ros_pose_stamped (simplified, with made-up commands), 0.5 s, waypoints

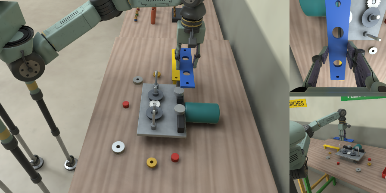R 800 34 164, 1 0 -100, -100 0 -1, 46. Base. Camera 708 -646 670, -6 70 -71, 100 7 -1
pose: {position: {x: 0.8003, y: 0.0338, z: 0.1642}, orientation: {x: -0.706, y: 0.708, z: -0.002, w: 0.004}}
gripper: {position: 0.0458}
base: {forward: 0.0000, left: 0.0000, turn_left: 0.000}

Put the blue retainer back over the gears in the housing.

pose: {position: {x: 0.7024, y: -0.0783, z: 0.1784}, orientation: {x: -0.706, y: 0.708, z: -0.001, w: 0.000}}
gripper: {position: 0.0411}
base: {forward: 0.0000, left: 0.0002, turn_left: 0.000}
